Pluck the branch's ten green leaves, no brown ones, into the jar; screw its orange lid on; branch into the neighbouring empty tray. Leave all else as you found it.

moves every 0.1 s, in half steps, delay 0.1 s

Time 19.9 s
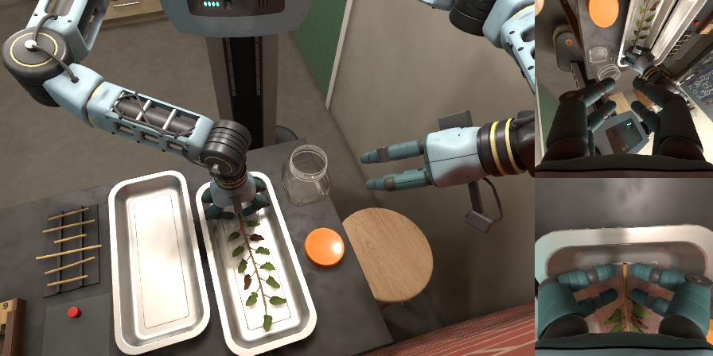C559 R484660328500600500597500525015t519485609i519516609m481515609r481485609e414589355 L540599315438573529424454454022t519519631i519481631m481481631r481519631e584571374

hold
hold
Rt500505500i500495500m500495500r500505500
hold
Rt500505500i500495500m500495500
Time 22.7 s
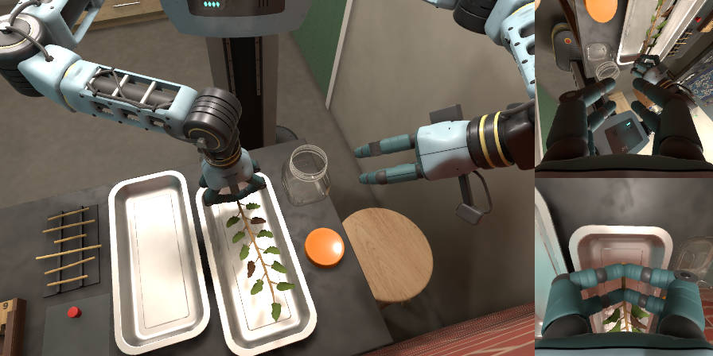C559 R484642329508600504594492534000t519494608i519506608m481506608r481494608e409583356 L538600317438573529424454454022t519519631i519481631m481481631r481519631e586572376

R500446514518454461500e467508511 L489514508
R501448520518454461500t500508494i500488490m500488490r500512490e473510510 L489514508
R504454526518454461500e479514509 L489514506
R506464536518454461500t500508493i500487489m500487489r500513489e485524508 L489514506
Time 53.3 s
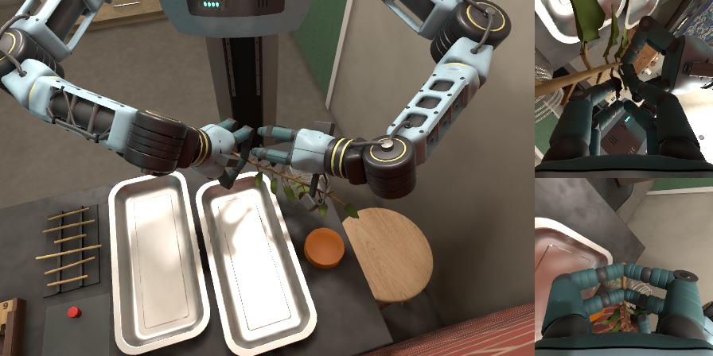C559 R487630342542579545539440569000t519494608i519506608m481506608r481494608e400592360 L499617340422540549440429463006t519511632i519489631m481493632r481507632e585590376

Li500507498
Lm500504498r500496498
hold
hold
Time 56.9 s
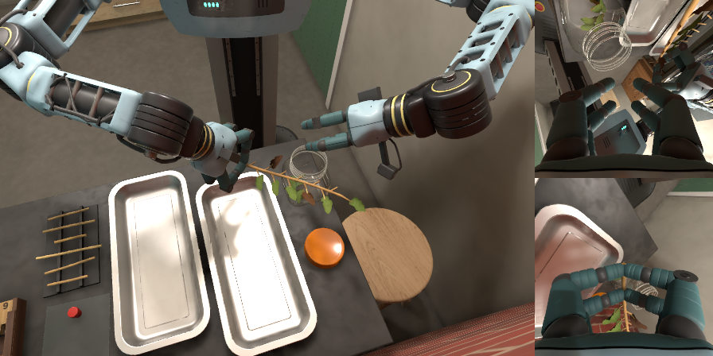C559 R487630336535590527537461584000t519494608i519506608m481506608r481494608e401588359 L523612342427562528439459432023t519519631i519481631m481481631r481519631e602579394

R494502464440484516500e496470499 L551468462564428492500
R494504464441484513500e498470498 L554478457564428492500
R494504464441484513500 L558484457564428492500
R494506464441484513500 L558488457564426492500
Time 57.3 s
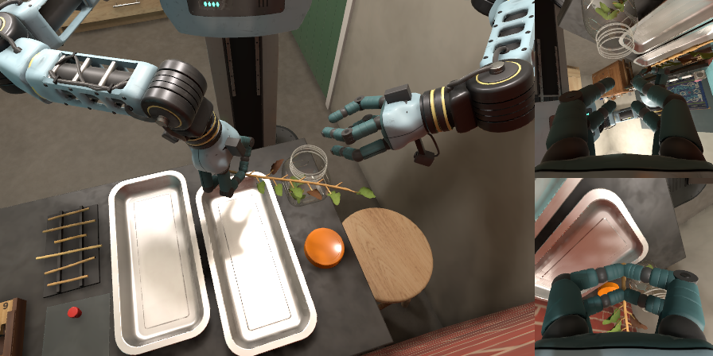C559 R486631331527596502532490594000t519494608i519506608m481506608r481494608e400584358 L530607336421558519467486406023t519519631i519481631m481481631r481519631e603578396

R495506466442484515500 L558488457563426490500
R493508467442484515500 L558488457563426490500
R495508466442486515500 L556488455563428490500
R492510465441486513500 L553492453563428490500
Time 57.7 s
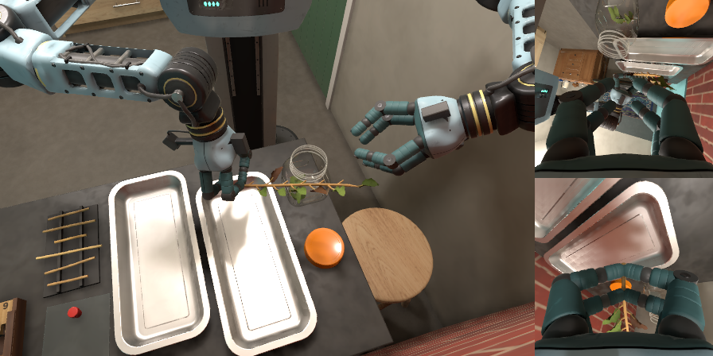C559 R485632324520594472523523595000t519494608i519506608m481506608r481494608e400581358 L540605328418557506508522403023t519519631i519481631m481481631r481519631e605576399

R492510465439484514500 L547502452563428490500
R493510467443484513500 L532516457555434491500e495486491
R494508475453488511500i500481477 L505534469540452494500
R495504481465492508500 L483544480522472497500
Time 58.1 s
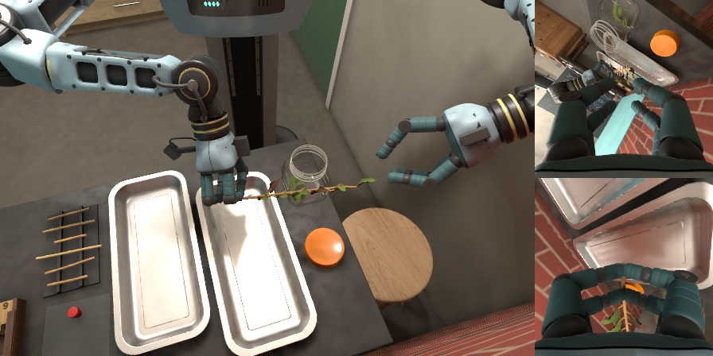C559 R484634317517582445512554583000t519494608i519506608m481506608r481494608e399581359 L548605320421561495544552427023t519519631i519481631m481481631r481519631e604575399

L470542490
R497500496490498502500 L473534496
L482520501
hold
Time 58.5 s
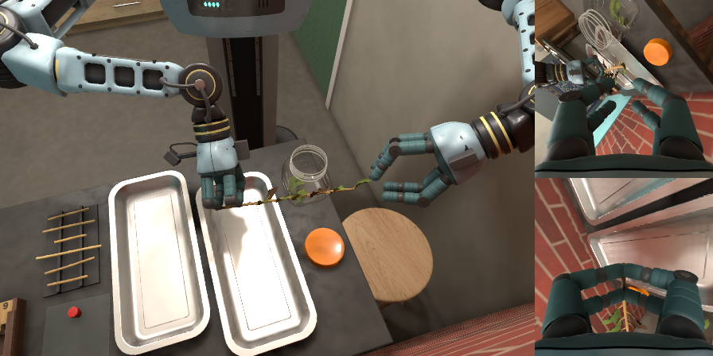C559 R484634314517573434507566575000t519494608i519506608m481506608r481494608e399582359 L546612317422562491553558438023t519519631i519481631m481481631r481519631e604575397

hold
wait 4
L496496503
hold
hold
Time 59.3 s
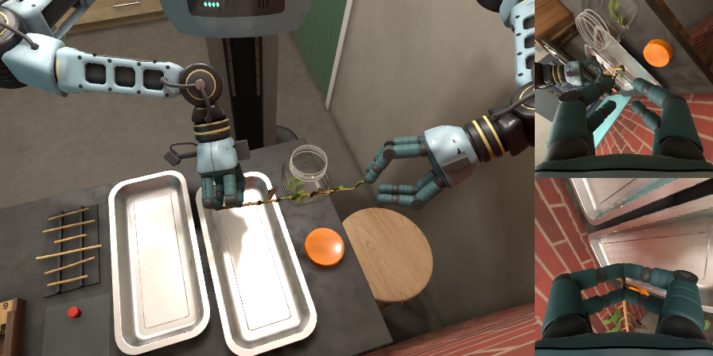C559 R484634314517573433507567574000t519494608i519506608m481506608r481494608e399582359 L545613317422562491553558438023t519519631i519481631m481481631r481519631e604575397

hold
L486510504
L475522506
L469528507
L473526506
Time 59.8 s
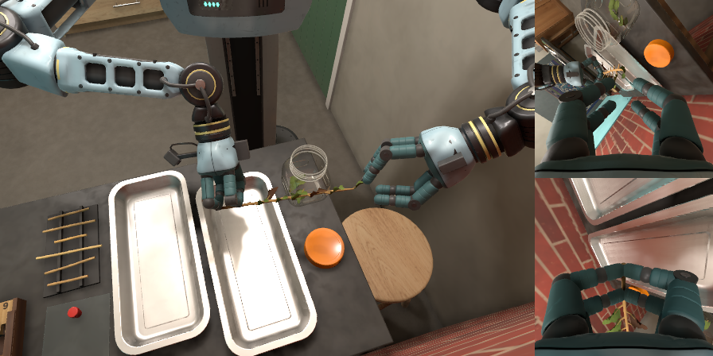C559 R484634314517573433507567574000t519494608i519506608m481506608r481494608e399582359 L543614317422562491553558438023t519519631i519481631m481481631r481519631e604576397

L481516505
hold
hold
Lt500495500i500505500m500505500r500495500
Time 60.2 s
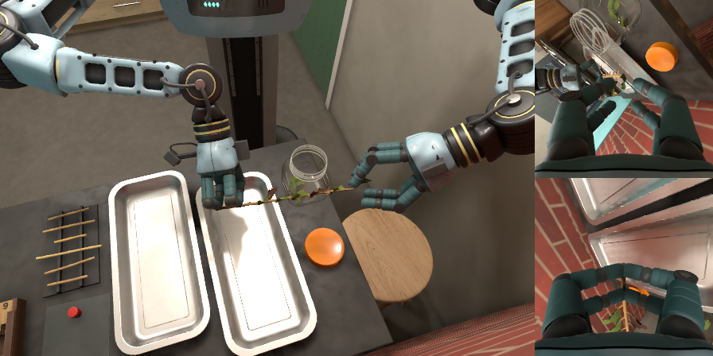C559 R484634314517573433507566574000t519494608i519506608m481506608r481494608e399582359 L540618318422562491553558438023t519519631i519481631m481481631r481519631e603577397

hold
Lt500495500i500505500m500505500r500495500
Lt500495500i500505500m500505500r500495500
Lt500495500i500505500m500505500r500495500
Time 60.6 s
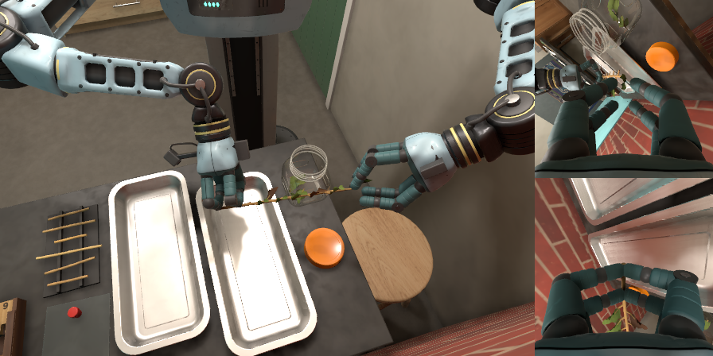C559 R484634314517573433507566574000t519494608i519506608m481506608r481494608e399582359 L540618318422562491553558438014t519515631i519485631m481485631r481515631e603577397

Lt500495500i500505500m500505500r500495500
Lt500495500i500505500m500505500r500495500
Lt500499500i500503500m500505500r500495500
Li500500499m500505500r500495500
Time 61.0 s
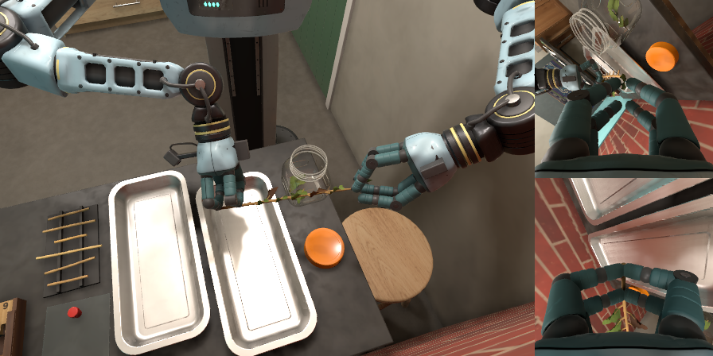C559 R484634314517573433507566574000t519494608i519506608m481506608r481494608e399582359 L540618318422562491553558438005t518510632i519489631m481490631r481509631e603577397

Lt500496498i500504498m500502499r500498499
Lt500494498i500507498m500504498r500496498
Li500507498
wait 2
L497496505
L497494507
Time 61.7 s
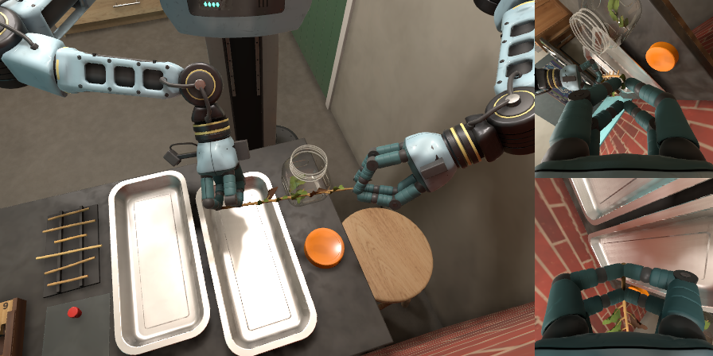C559 R484634314517573433507567574000t519494608i519506608m481506608r481494608e399582359 L540618318422562491553558438004t518509631i519489632m481493631r481507631e603577397

L496490511
L494486515
L490482530
L484482543
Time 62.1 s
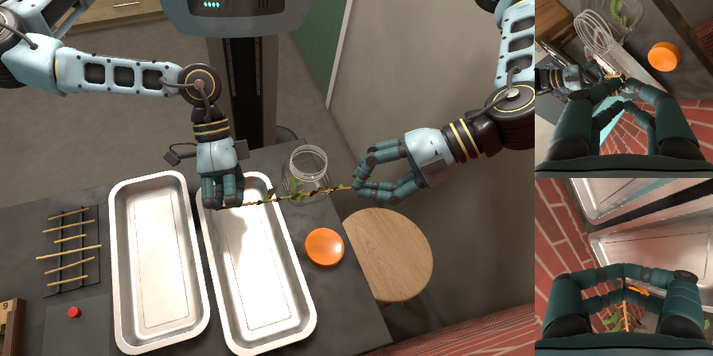C559 R484634314517573433507566574000t519494608i519506608m481506608r481494608e399582359 L539616320423563491554557438004t518509632i519489632m481493631r481507631e604576398

L463490558
L440500568
L415516566
L406524559
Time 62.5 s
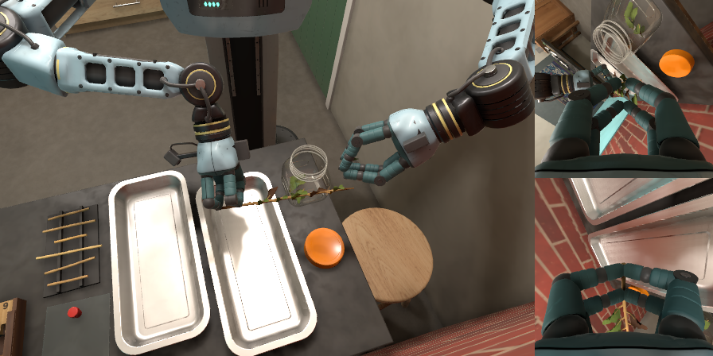C559 R484634314517573433507567574000t519494608i519506608m481506608r481494608e399582359 L531616329423563491554557438004t518509632i519489632m481493631r481507631e607576404

L418524545
L440518530t500497499i500505498m500502499r500498499
L466514517t500499500i500502500m500501500r500499500
L485510508t500501500i500499500m500499500r500501500
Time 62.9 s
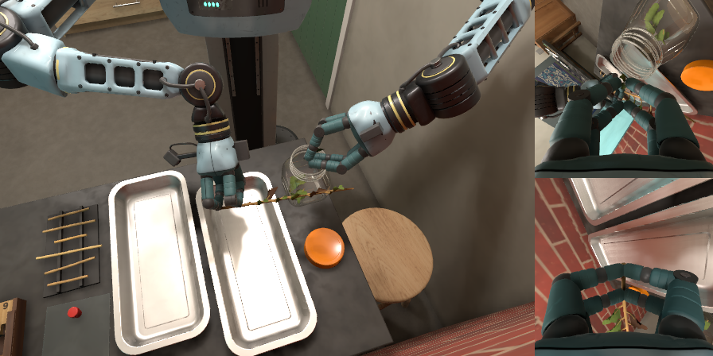C559 R484634314517573433507566574000t519494608i519506608m481506608r481494608e399582359 L521619335423563491554557438004t518509632i519489632m481493631r481507631e606577403

L495506505t500503500i500497500m500497500r500503500
Lt500505500i500495500m500495500r500505500
Lt500510499i500490499m500489500r500511500
Lt500508499i500493499
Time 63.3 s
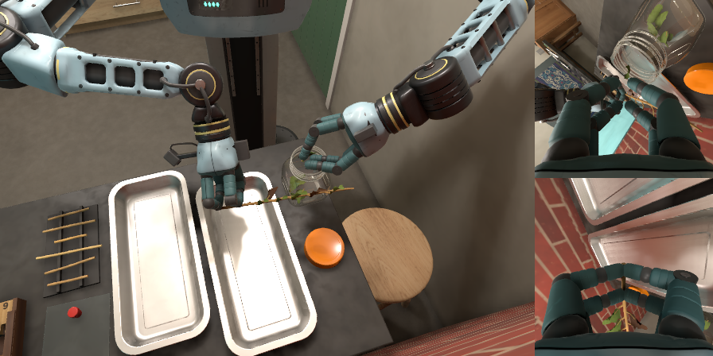C559 R484634314517573433507566574000t519494608i519506608m481506608r481494608e399582359 L520620335422562491553558438011t518513632i519486632m481490631r481510631e606577403

Lt500505499i500496499
Lt500501500
hold
Lr500501500
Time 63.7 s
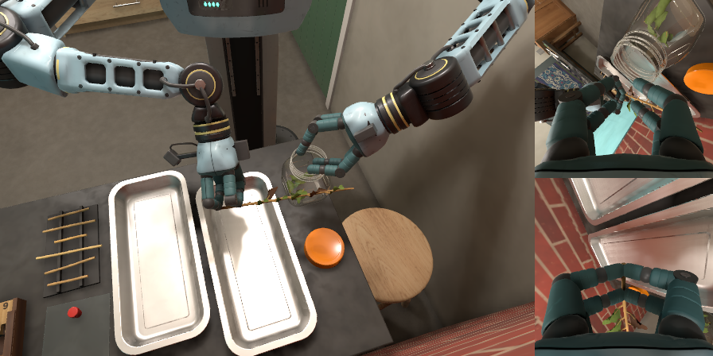C559 R484634314517573433507566574000t519494608i519506608m481506608r481494608e399582359 L520620335422562491553558438023t519519631i519480631m481481631r481518631e606577403

L500498500
L510486486496506499500
L526470470487512496500
L545452448479522493500e488484476
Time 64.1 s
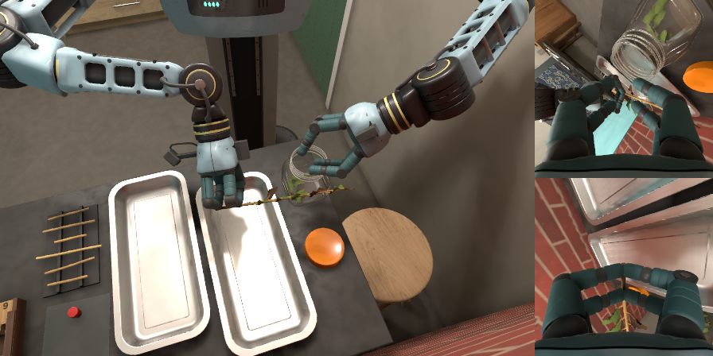C559 R484634314517573433507567574000t519494608i519506608m481506608r481494608e399582359 L521619333423563492552556436023t519519631i519480631m481481631r481519631e606577402

L556440432472528490500e483478466
L557444422468532489500
L546458416468532489500
L517488428476524492500
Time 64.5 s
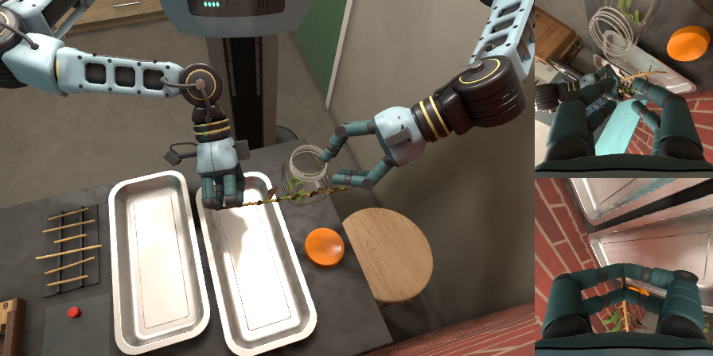C559 R484634314517573433507567574000t519494608i519506608m481506608r481494608e399582359 L530611323425565494544544422023t519519631i519480631m481481631r481519631e604575398

L488520449
L472536474
L471536494
L480524503498500500500
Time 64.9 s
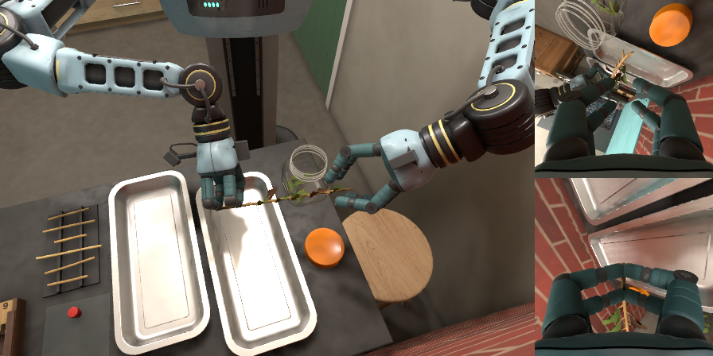C559 R484634314517573433507566574000t519494608i519506608m481506608r481494608e399582359 L529614315426567495538536415023t519519631i519480631m481481631r481519631e599575389

L489512506
hold
Lt500496500i500503500m500503500r500496500
Lt500495500i500505500m500505500r500495500
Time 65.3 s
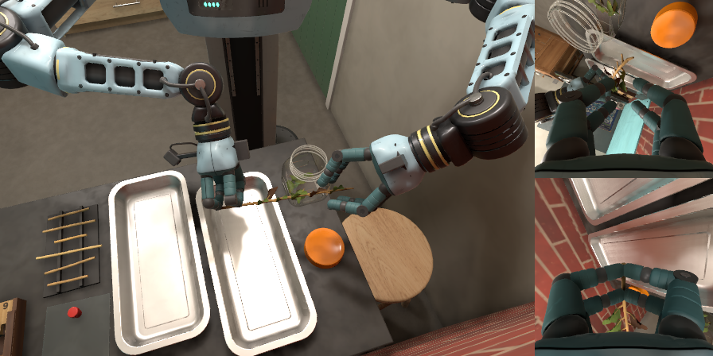C559 R484634314517573433507566574000t519494608i519506608m481506608r481494608e399582359 L527616315426567495538536415022t519519631i519481631m481481631r481519631e598576389

Lt500495500r500495500
Lt500495500i500505500m500505500r500495500
Lt500495500i500505500m500505500r500495500
Lt500495500m500505500r500495500
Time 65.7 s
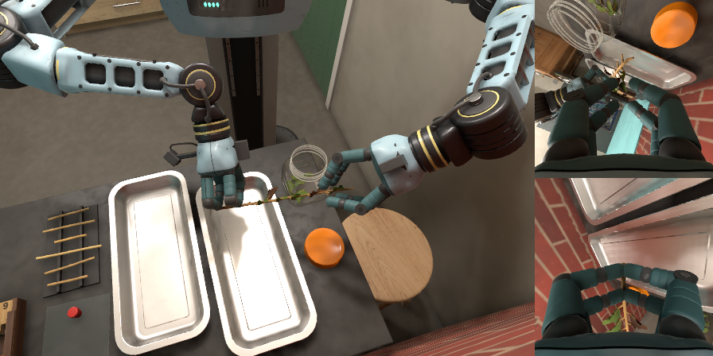C559 R484634314517573433507566574000t519494608i519506608m481506608r481494608e399582359 L527616315426567495538536415011t519513631i519486631m481486631r481513631e598576389

Lt500495500i500505500m500505500r500495500
Lt500499500i500499500m500505500r500495500
Lm500505500r500495500
Lt500498499i500502499m500501500r500499500
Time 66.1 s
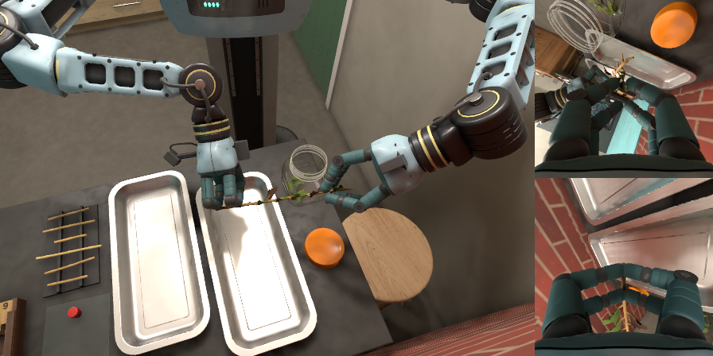C559 R484634314517573433507566574000t519494608i519506608m481506608r481494608e399582359 L527616315426567495538536415007t518510632i519487632m481492631r481508631e598576389

Lt500495498i500508498m500504498r500496498
Ri500481476
Li500507498
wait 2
L499496504
L497494509
L496490511
L494488515
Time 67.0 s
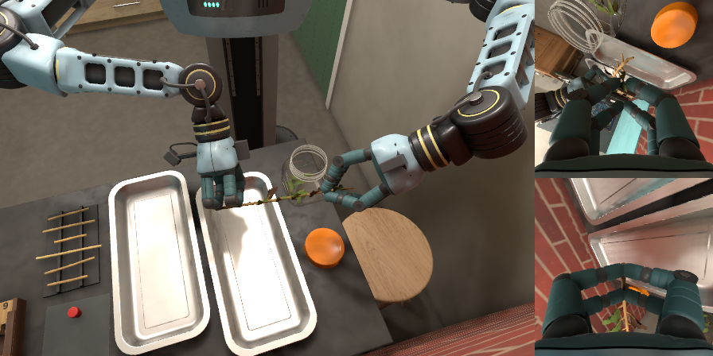C559 R484634314517573433507567574000t519494608i519506608m481506608r481494608e399582359 L527616316426567495539536415005t518509631i519488631m481493631r481507631e599575389

L492486524
L487490536
L478498556
L469508574
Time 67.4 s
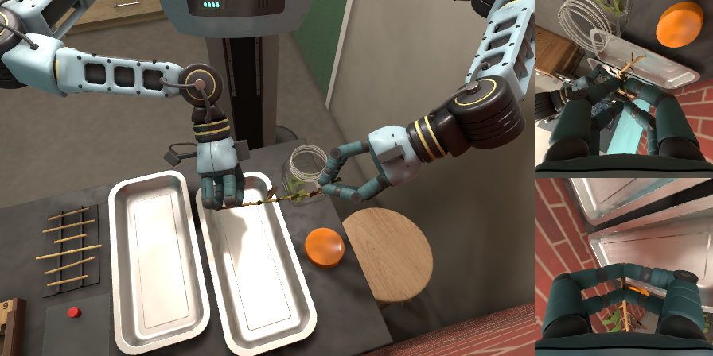C559 R484634314517573433507566574000t519494608i519506608m481506608r481494608e399582359 L526614319426567494539536415005t518509631i519488631m481493631r481507631e600575391

L462518583
L462526583
L468524568
L477518548t500497499i500505498m500502499r500498499
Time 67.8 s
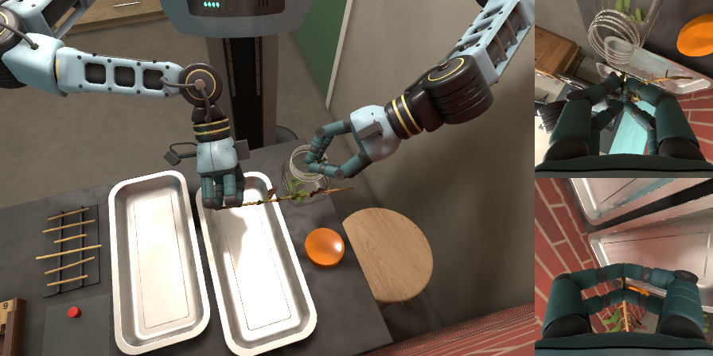C559 R484634314517573433507566574000t519494608i519506608m481506608r481494608e399582359 L521616330426567494539535415005t519509631i519488631m481493631r481507631e604576398

L486512526t500499500i500502500m500501500r500499500
L494510513t500501500i500499500m500499500r500501500
Lt500503500i500497500m500497500r500503500
Lt500505500i500495500m500495500r500505500
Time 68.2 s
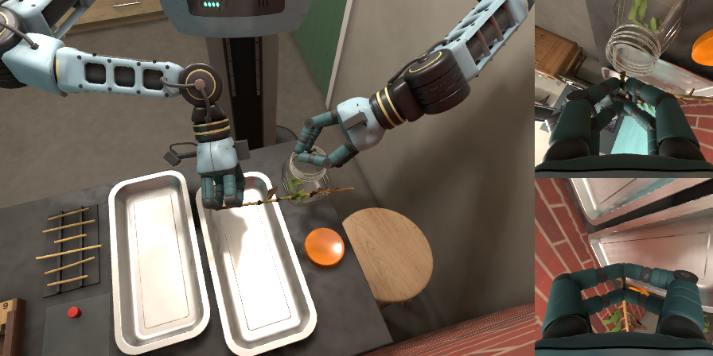C559 R484634314517573433507566574000t519494608i519506608m481506608r481494608e399582359 L518619336426567494539536415007t518510632i519487632m481493631r481507631e605577400

Lt500509499i500492499m500491500r500510500
Lt500506499i500496499m500491500
hold
Li500501500
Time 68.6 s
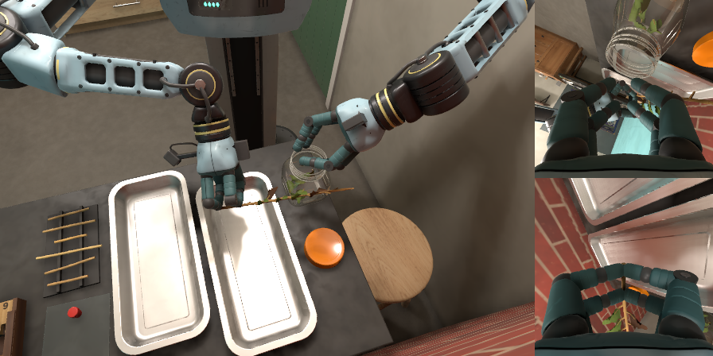C559 R484634314517573433507566574000t519494608i519506608m481506608r481494608e399582359 L518620336426567495538536415020t519518631i519481631m481486631r481515631e605577400

hold
hold
L495484481499506494500e486482474
L491466457498512488500e469472446
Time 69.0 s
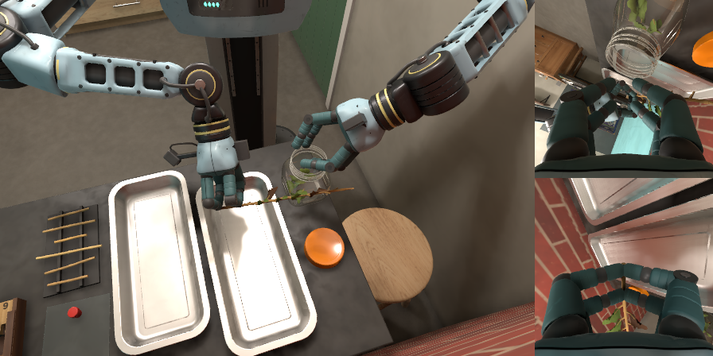C559 R484634314517573433507566574000t519494608i519506608m481506608r481494608e399582359 L518620336426567495538536415020t519518631i519482631m481482631r481518631e605577400

L487448431499520482500
L485442415499524480500t500500501
L476458409499526478500
L470482412499524480500
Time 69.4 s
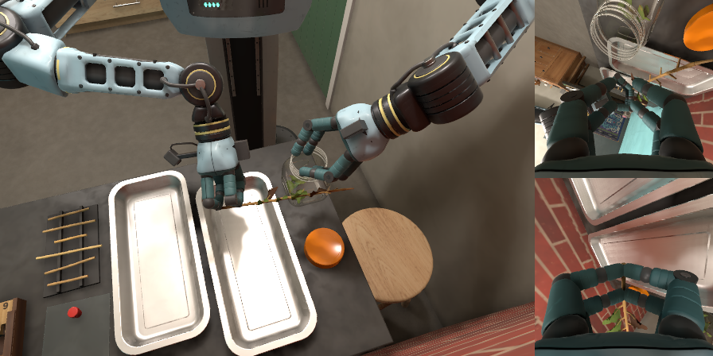C559 R484634314517573433507566574000t519494608i519506608m481506608r481494608e399582359 L517612325432573503532533411020t519518631i519482631m481482631r481518631e595571385

L467514428498518484500
L468536450
L476542477
L486536498
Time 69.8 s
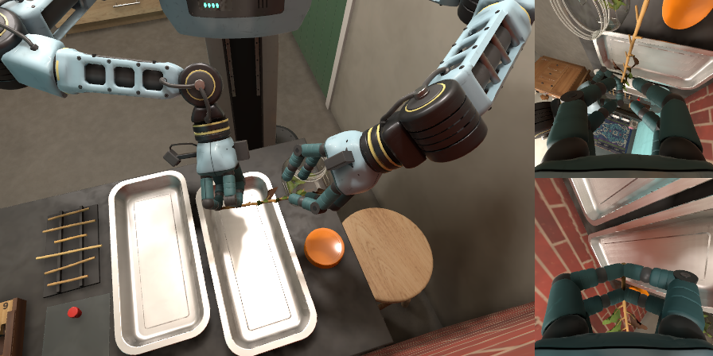C559 R484634314517573433507566574000t519494608i519506608m481506608r481494608e399582359 L513613315439578509525530408020t519518631i519482631m481482631r481518631e586570376

L493522507
hold
hold
L499500504t500494500i500505500m500504500r500495500
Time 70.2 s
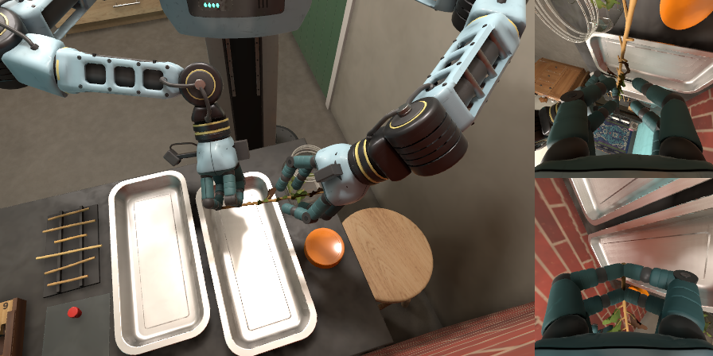C559 R484634314517573433507567574000t519494608i519506608m481506608r481494608e399582359 L511618314439579508525529408020t519518631i519482631m481482631r481518631e585572375

hold
Lt500494499i500505500m500504500
Lt500494499i500505500m500504500r500495500
Lt500494500i500505500m500504500r500495500
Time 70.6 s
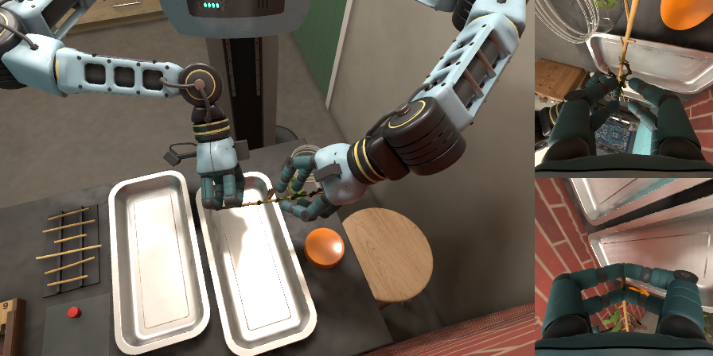C559 R484634314517573433507566574000t519494608i519506608m481506608r481494608e399582359 L511618314439579508526529408010t519512631i519487631m481486631r481513631e585572375

Li500505500m500504500r500495500
Lt500501500i500500499m500504500r500495500
Lm500504500r500495500
Lm500504500r500496500
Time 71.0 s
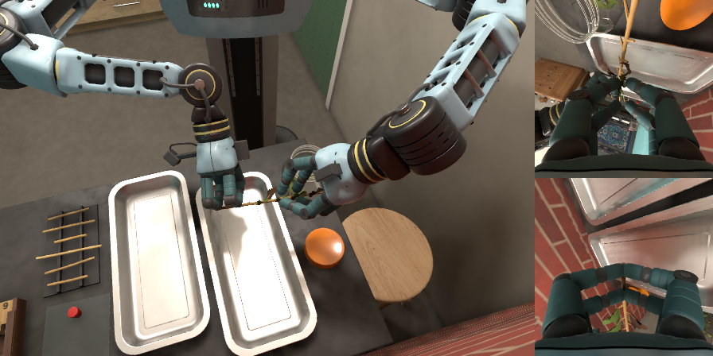C559 R484634314517573433507567574000t519494608i519506608m481506608r481494608e399582359 L511618314439579508526529408007t518511632i519487632m481490631r481508631e585572375

Lm500504500r500497500
Lm500505500
Lt500496498i500505498m500504498r500495497
hold
Lt500496499i500505499m500504498
Li500505499m500504498r500495498
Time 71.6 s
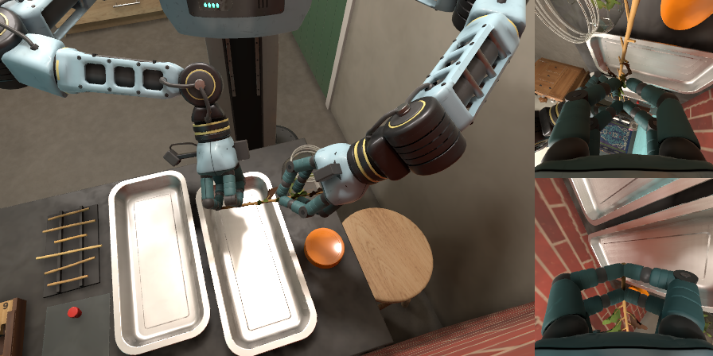C559 R484634314517573433507566574000t519494608i519506608m481506608r481494608e399582359 L511618314439579508526529408006t519510630i519488630m481492631r481505631e585572375

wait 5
L500500502
hold
hold
L499496504
L499494506
L498490510
L496486515
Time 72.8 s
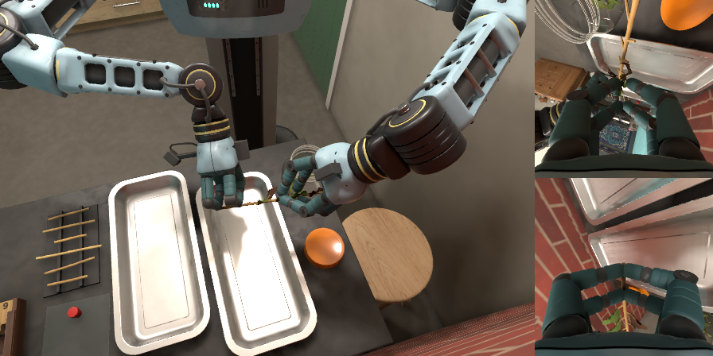C559 R484634314517573433507567574000t519494608i519506608m481506608r481494608e399582359 L511618315439579508526529408006t518510631i519488631m481493631r481505631e585572375

L496484527
L498484541
L506488562
L513494581
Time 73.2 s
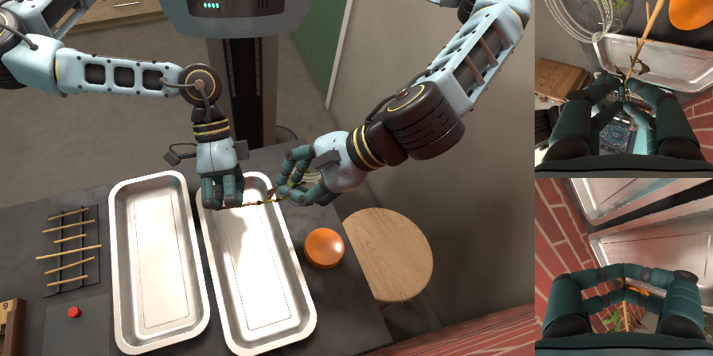C559 R484634314517573433507566574000t519494608i519506608m481506608r481494608e399582359 L511616319439579508526529408006t518510631i519488631m481493631r481505631e587571377

L526508591
L534520590
L532524572
L524520549t500498499i500504499m500503499r500496499
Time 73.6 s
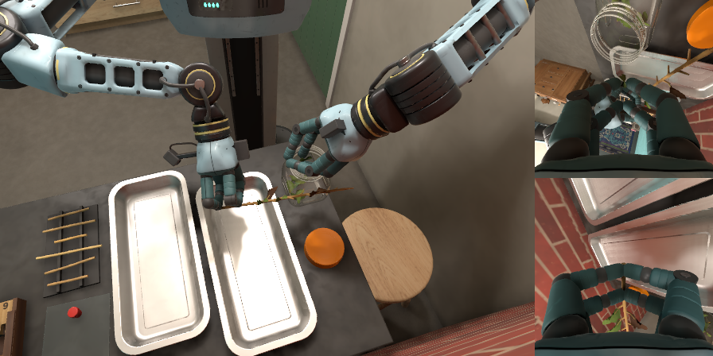C559 R484634314517573433507566574000t519494608i519506608m481506608r481494608e399582359 L515617332439579507526529408006t518510631i519488631m481493631r481505631e596571386

L513516528t500499500i500501500m500501500r500499500
L506512513t500501500i500499500m500499500r500501500
Lt500503500i500497500m500497500r500503500
Lt500505500i500495500m500495500r500505500
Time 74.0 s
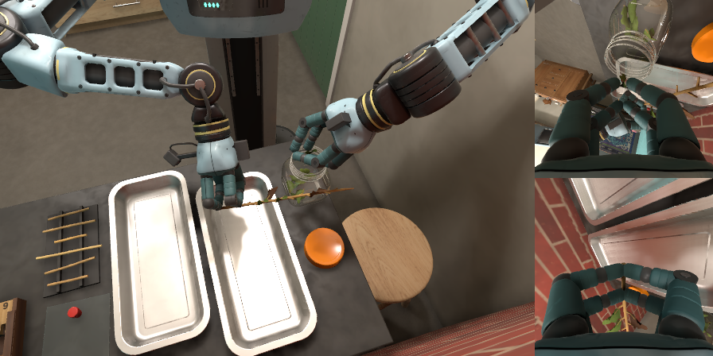C559 R484634314517573433507566574000t519494608i519506608m481506608r481494608e399582359 L517620337439579508526529408008t518511631i519487631m481491631r481507631e600573391

Lt500509500i500491500m500490500r500512500
Ri500481475r500519480 Lt500506500i500495500
hold
hold
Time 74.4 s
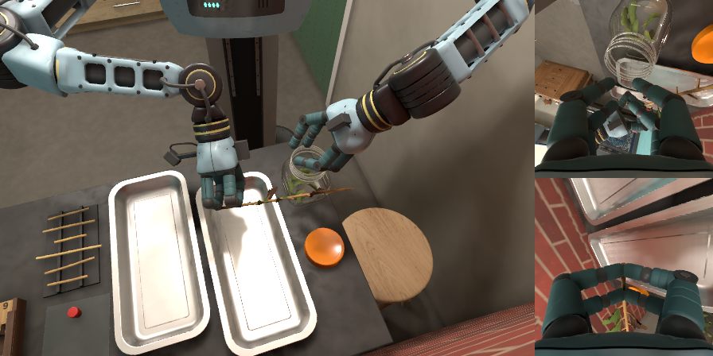C559 R484634314517573433507566574000t519494608i519506608m481506608r481494608e399582359 L517620337439579508526529408022t518519631i519481631m481482631r481517631e600573391

hold
hold
L492484475505496505500
L486470448509492509500e469488460
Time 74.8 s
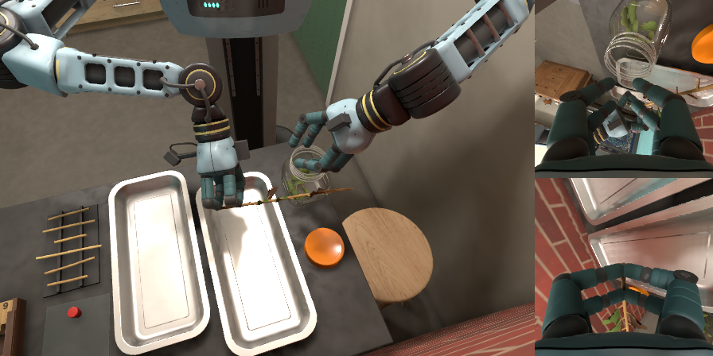C559 R484634314517573433507566574000t519494608i519506608m481506608r481494608e399582359 L517620337439579508526529408022t518519631i519481631m481481631r481518631e600573391

L477454417516488514500
L470448399519486515500
L462468399519486519500
L455496408519486517500
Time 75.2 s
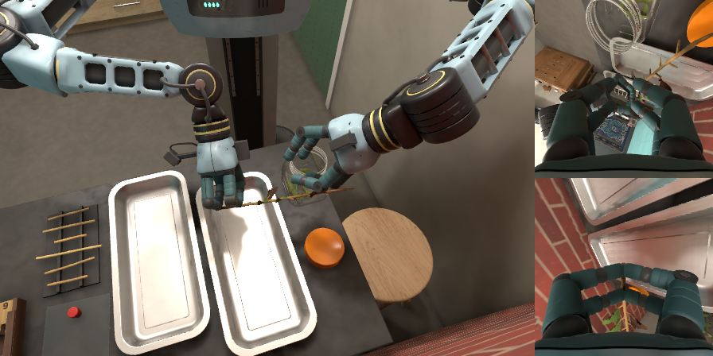C559 R484634314517573433507566574000t519494608i519506608m481506608r481494608e399582359 L514613324433573511528540413022t518519631i519481631m481481631r481519631e594571384

L455530432512490514500
L457548458
L463548484
L467534499
